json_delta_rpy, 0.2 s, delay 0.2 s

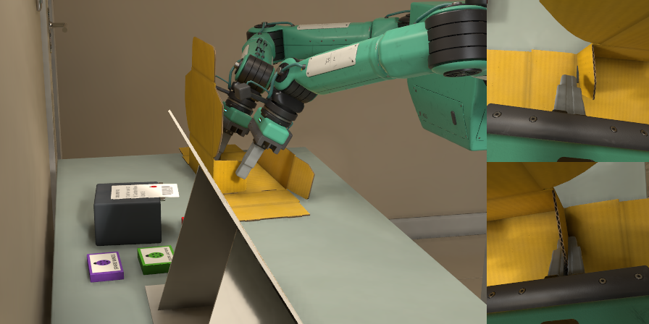R 634 -114 18, 46 1 -89, 3 -100 0, 3. L 633 145 55, 48 -13 -87, -10 -99 9, 0. Base. Camera 1025 1624 495, -25 -93 -26, -97 26 0

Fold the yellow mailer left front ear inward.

{"right": {"grip": 0.00}, "left": {"position": {"x": -43.6, "y": 24.1, "z": -5.0}, "rotation": {"roll": 1.3, "pitch": 7.0, "yaw": 3.2}, "grip": 0.01}}
